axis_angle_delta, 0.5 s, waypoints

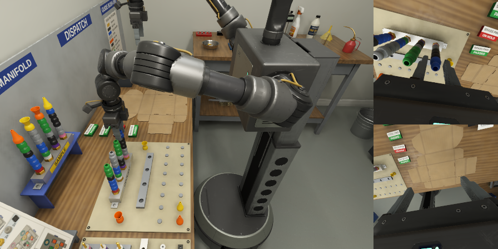R 557 -288 395, 0 0 -100, 0 -100 0, 110. L 604 136 171, 0 0 -100, -5 -100 0, 36. Base. Camera 379 734 726, -4 -76 -65, -100 4 2

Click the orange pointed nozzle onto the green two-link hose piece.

right position: -0.1 -0.1 0.0
left position: -3.1 3.5 4.0; rotation: 0.00 -0.02 -1.00 4.9; gripper: 3.9
base: 0.0 0.0 0.0
